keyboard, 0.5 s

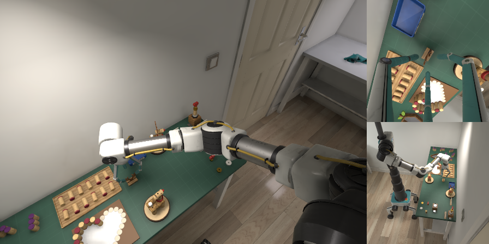R -254 845 411, 0 100 0, 59 0 -80, 59, tips 0 -36 199, 31 18 200, -32 18 199. Base. Camera 940, 0 76 65, 100 0 0

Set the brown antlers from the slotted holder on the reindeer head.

> a1 f46 x29 thumb 0 10 0 index -9 -5 0 middle 9 -5 0
